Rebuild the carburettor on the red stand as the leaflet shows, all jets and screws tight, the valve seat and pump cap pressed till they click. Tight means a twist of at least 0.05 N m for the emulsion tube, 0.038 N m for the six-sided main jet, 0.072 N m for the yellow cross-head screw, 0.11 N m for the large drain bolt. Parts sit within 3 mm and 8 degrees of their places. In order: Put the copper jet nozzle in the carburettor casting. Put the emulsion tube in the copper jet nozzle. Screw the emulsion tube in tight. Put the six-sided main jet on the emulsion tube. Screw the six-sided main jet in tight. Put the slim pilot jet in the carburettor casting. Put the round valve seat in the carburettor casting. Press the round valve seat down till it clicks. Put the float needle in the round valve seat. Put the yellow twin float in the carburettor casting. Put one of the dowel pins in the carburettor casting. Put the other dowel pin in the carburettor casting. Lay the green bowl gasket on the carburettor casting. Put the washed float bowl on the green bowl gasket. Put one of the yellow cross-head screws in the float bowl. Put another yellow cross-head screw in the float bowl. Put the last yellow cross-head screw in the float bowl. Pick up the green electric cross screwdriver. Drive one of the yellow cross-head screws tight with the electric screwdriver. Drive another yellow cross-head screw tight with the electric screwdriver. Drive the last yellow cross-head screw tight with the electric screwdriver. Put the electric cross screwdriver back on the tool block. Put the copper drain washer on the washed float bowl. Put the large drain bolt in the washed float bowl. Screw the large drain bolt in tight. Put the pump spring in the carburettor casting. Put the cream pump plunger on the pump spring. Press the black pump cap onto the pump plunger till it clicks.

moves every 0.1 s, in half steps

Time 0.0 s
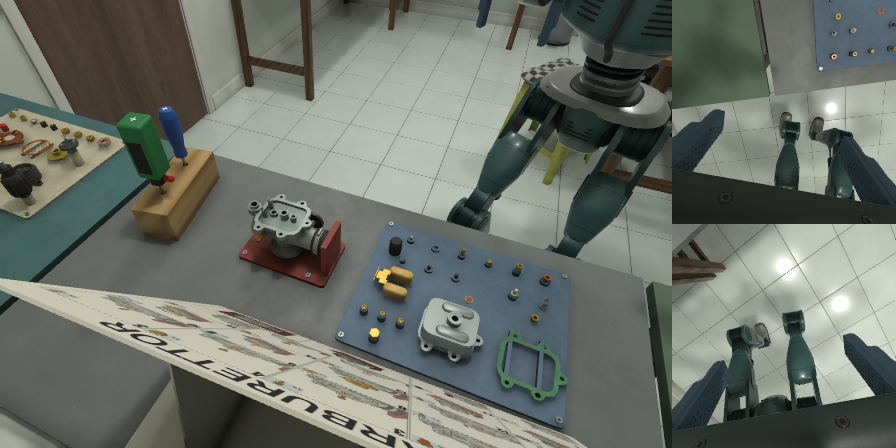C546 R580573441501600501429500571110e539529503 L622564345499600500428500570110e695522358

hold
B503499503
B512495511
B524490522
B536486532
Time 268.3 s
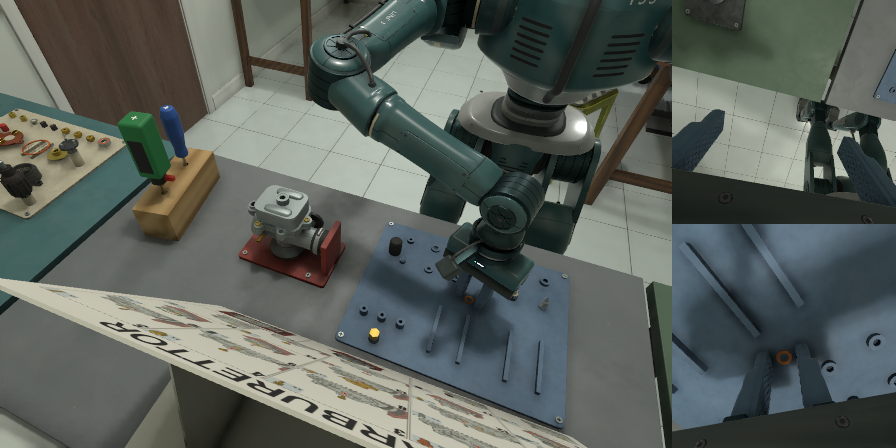C546 R553640342500600500431500572024e501566391 L660565329499600500407500537110e718542365

R500502500
R500500500
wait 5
R500500500500500500496
hold
R500500500500500500496
R500500500500500500496
R500500500500500500496
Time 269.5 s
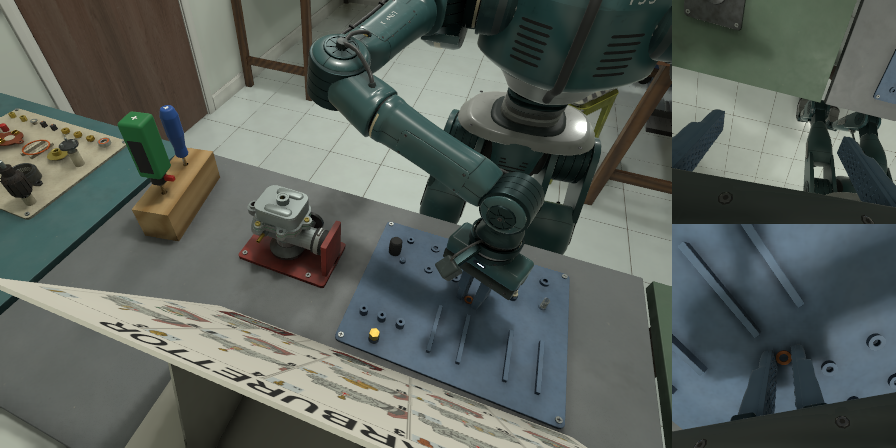C546 R553640342500600500431500572016e501566391 L660565329499600500407499537110e718542365

R500500500500500500496
R500500500500500500496
hold
hold
R500500500500500500496
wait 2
R500480500
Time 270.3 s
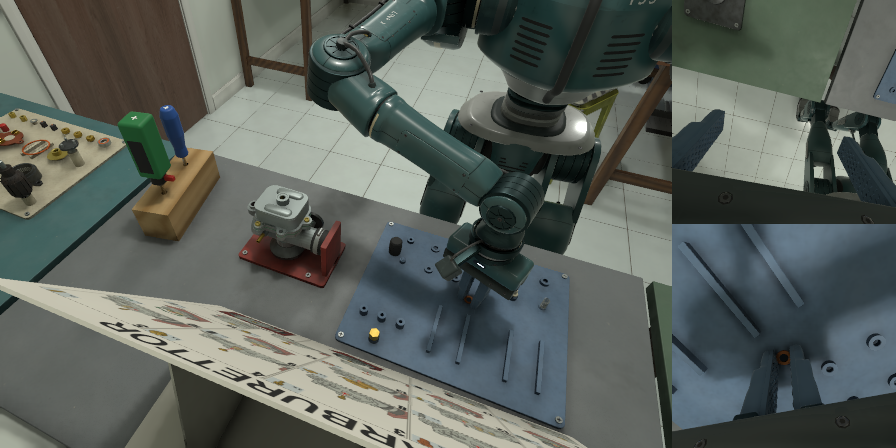C546 R553640342500600501431499572013e501566391 L660565329499600500407499537110e718542365

R498458501
R488434504501504502500
R475422508501510502500
R456430518500520500500
R435448527500532500500
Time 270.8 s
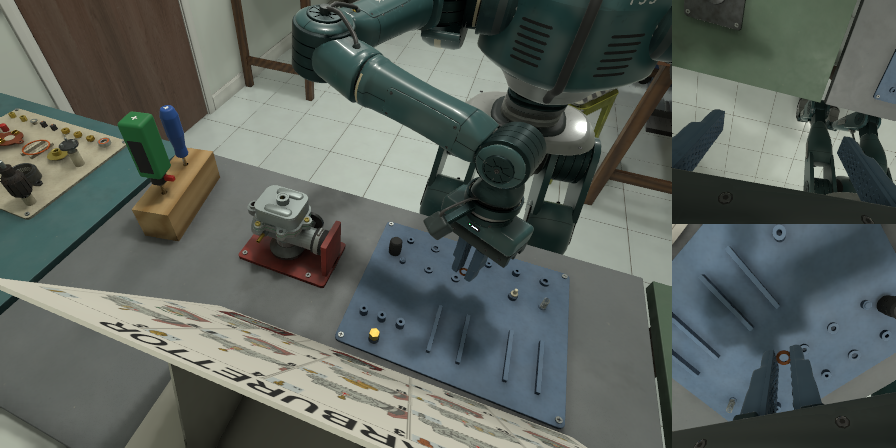C546 R546622344499600500440500580013e495558395 L660565329499600500407499537110e718542365

R425458530500536500500
R423460529502536499500
R421460530502536499500
R421460530501536502500
R422462531501538502500
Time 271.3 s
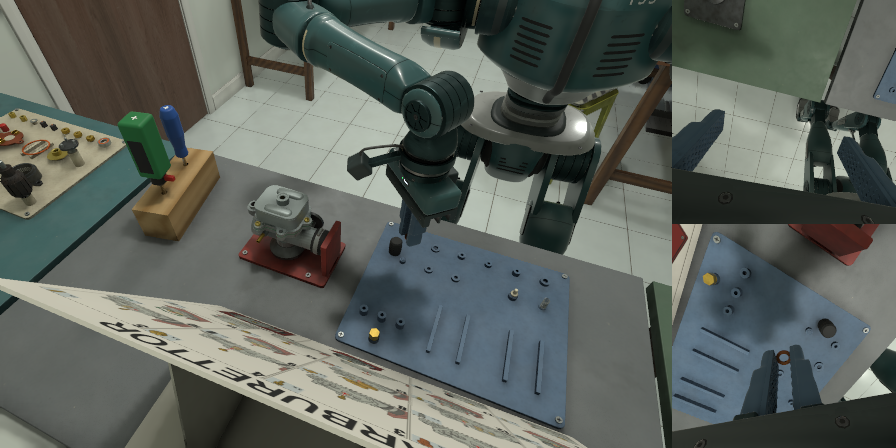C546 R524611352499600500470499596013e483553412 L660565329499600500407499537110e718542365

R422462531500538500500
R419464531500536500500e474480563
R421470530500536500500
R419476531503536501500
R417484532503536501500
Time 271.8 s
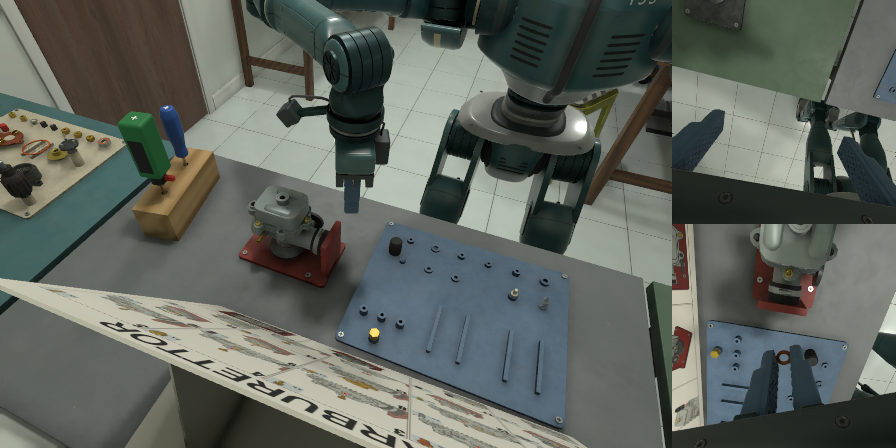C546 R502602361500600501505499600013e475549428 L660565329499600500407499537110e718542365

R415490532500536500500
R415494532500536500500
R419498531500534500500
R429502528501530502500
R447508520501522502500
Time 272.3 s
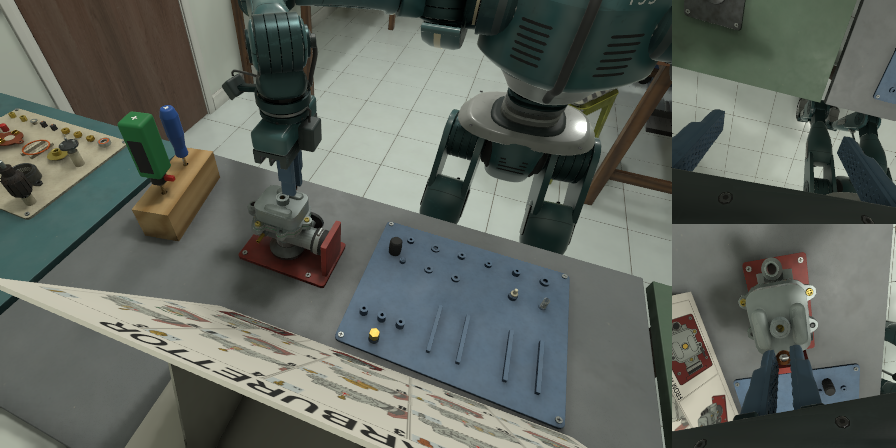C546 R481602369500600501536499593013e472551442 L660565329499600500407499537110e718542365

R468514512500514500500
R485520506
R495520503
R498514501
hold
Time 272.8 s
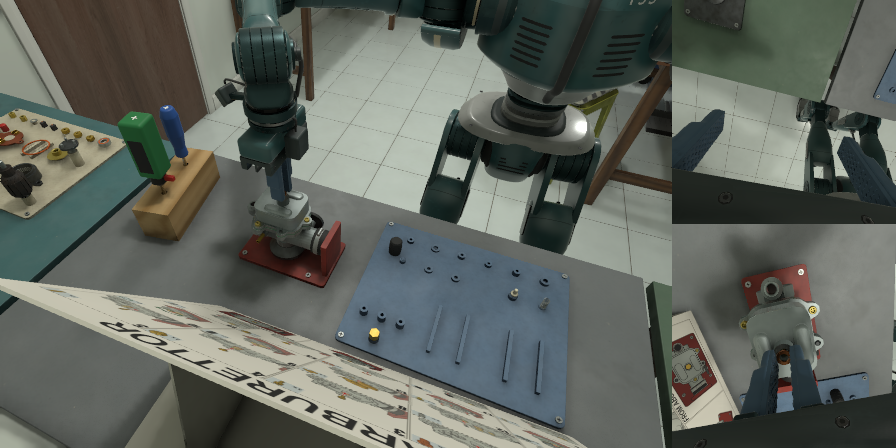C546 R478606370500600501540499592013e472553444 L660565329499600500407499537110e718542365

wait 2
R500500500500502500500
R500504500
R500508500499500498500
hold
R500504500
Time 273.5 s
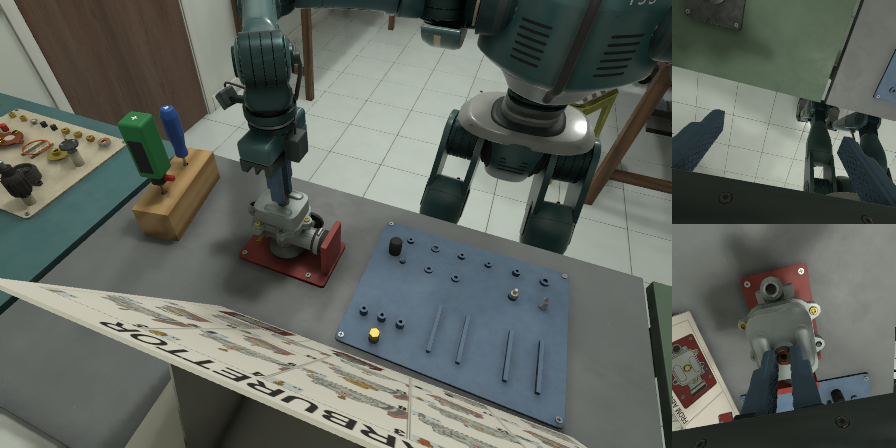C546 R478607370501600501540499592013e472553444 L660565329499600500407500537110e718542365

hold
hold
hold
R500500500500500500510
R500500500500500500505
hold
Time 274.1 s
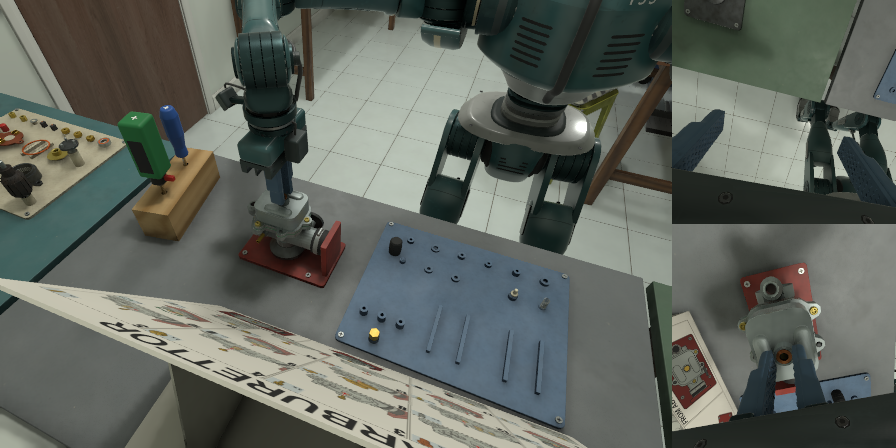C546 R478607370501600501540499592018e472553444 L660565329499600500407500537110e718542365

hold
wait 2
R504482495500500500507
R512466485500496500500
R532474457498488501500e507482456
R553496428499478503500e513484426
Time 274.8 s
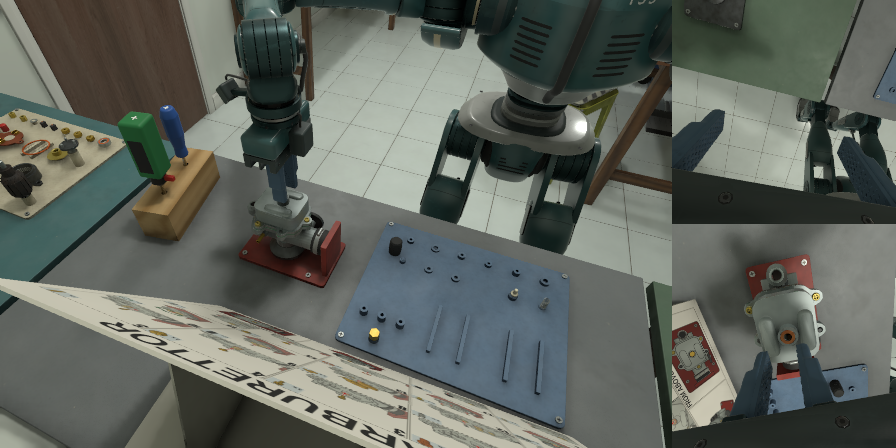C546 R481603366501600500536499593025e473551440 L660565330499600500407500537110e718542365

R564512415501474502500e520492408
R566520414500474500500
R565528417500472500500
R562538419498472501500
R561548421498474501500
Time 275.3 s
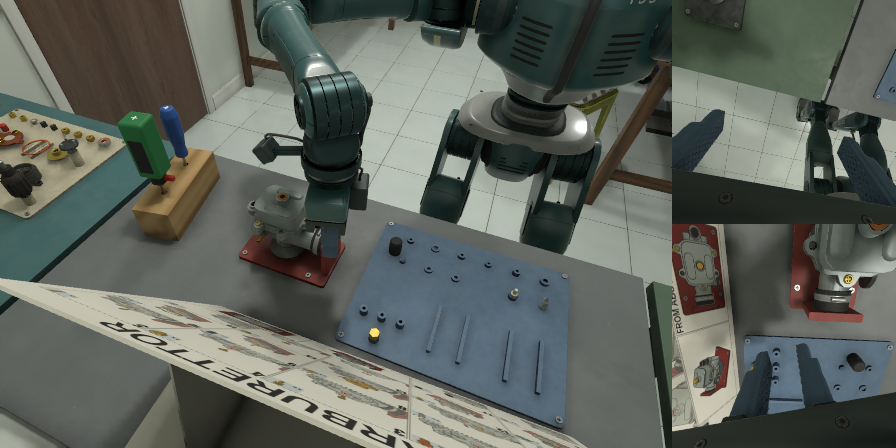C546 R499609343500600501511499599025e481552415 L660565329499600500407500537110e718542365

R556554426498474501500
R552554430500476500500
R545552439498478501500
R532552457498484501500
R518548477497492499500
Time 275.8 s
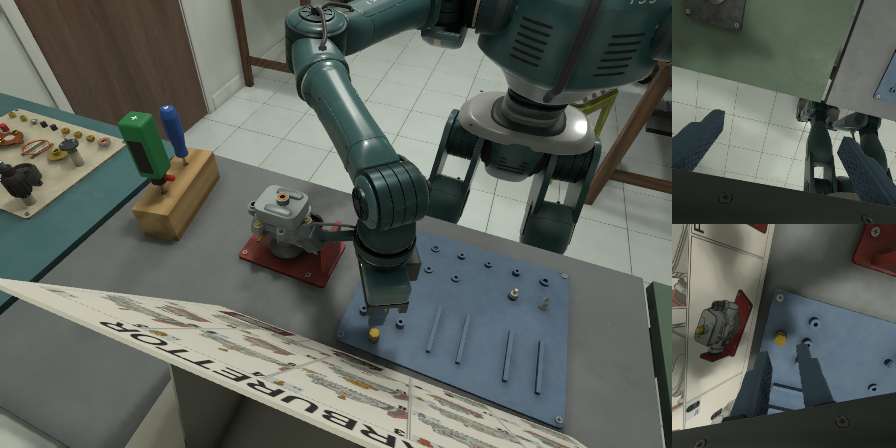C546 R512624326499600501490499600025e494559397 L660565329499600500407500537110e718542365

R506540490
R501530497
R499514498
R500504500
hold
hold
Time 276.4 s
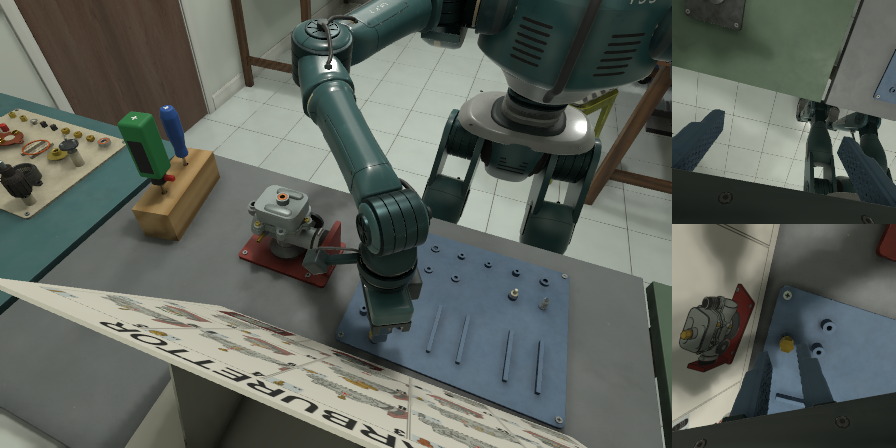C546 R513630325500600500489500599025e495563396 L660565329499600500407500537110e718542365

R499510503503500501500
R498522505
R500524504
R499520503
R500516500
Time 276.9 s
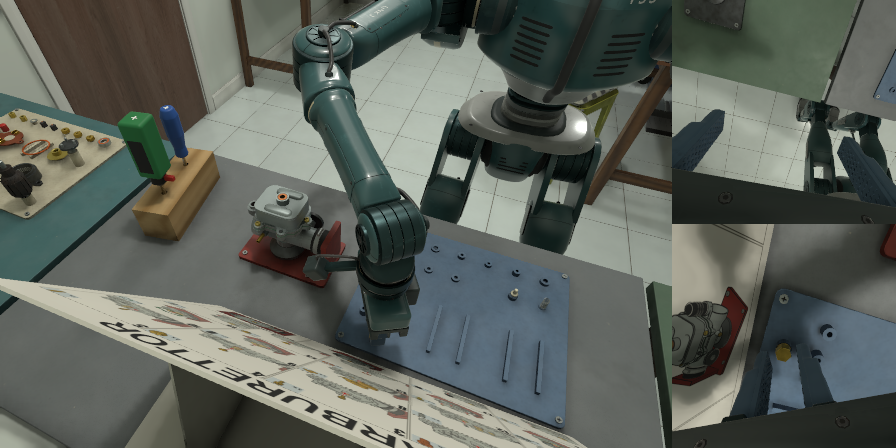C546 R513635325499600501489499599025e495565396 L660565329499600500407500537110e718542365

R500514500
hold
hold
R500500500500500500475
hold
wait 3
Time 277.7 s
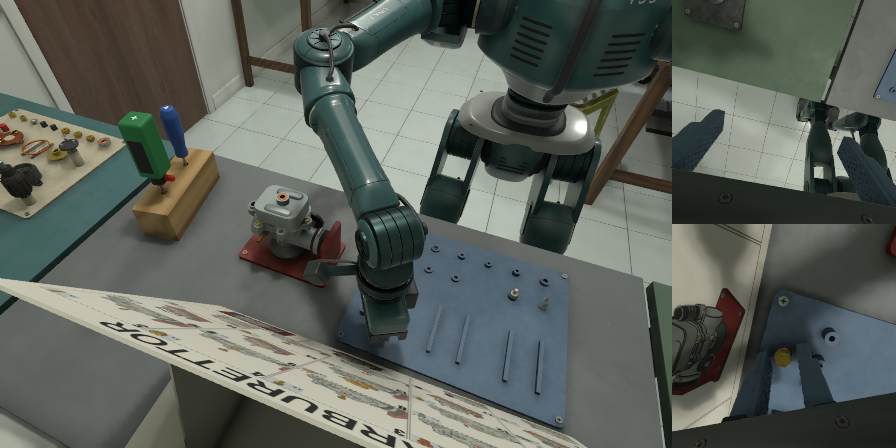C546 R513637326499600501489499599025e495566396 L660565329499600500407499537110e718542365

hold
hold
hold
hold
hold
R500480500
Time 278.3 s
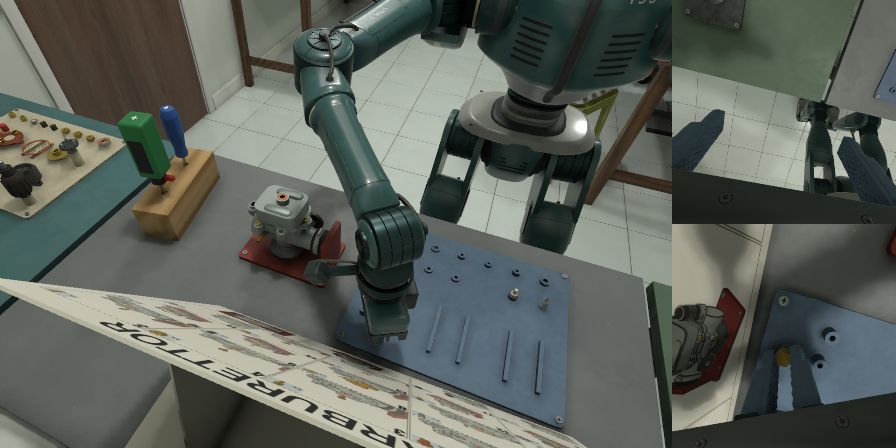C546 R513636325499600501489499599013e495566396 L660565329499600500407499537110e718542365

R498454501
R492428511500494500500
R484412522500484500500
R470412538500470500500
R458422553502456499500e459454555
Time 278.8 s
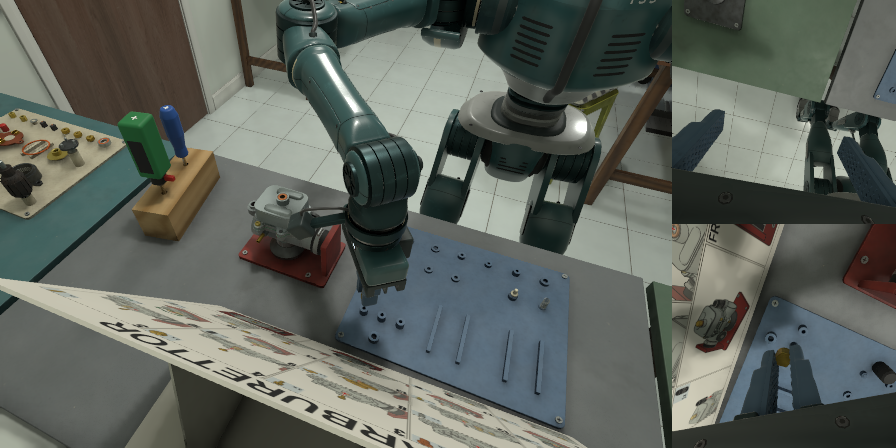C546 R508616332499600500473500596013e489556402 L660565329499600500407499537110e718542365

R452428563502450499500e457460565
R447432568502448499500
R446444570502448499500
R444456574502448499500
R441470578500448500500
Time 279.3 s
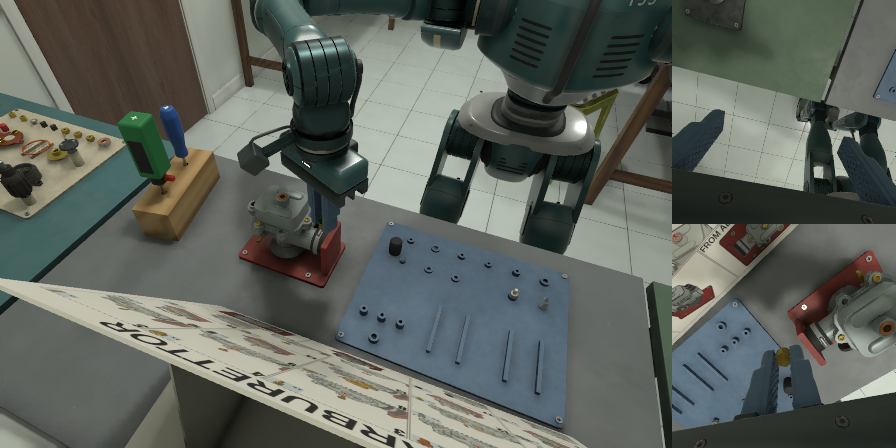C546 R493600351500600500430500572013e478549421 L660565329499600500407499537110e718542365

R438482580500448500500
R438492580503452501500
R445498571503458501500
R458506553502468499500
R473514534500478500500
